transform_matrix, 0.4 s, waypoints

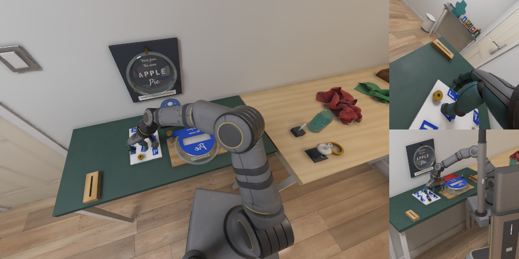R 297 454 881, 0 0 -100, -25 97 0, 38, tips 13 14 104, 20 65 106, 5 64 105. Base. Camera 13 170 1460, 59 8 -80, 13 -99 0
matrix: -0.967 -0.254 0.001 0.297 -0.254 0.967 -0.004 0.454 0.000 -0.004 -1.000 0.881; gripper: 0.038; thumb: 0.013 0.014 0.104; index: 0.020 0.065 0.106; middle: 0.005 0.064 0.105
base: 0.000 0.000 0.000

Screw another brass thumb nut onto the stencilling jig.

matrix: -0.912 -0.410 0.000 0.287 -0.410 0.912 0.004 0.466 -0.001 0.004 -1.000 0.859; thumb: 0.013 0.014 0.105; middle: 0.005 0.065 0.105
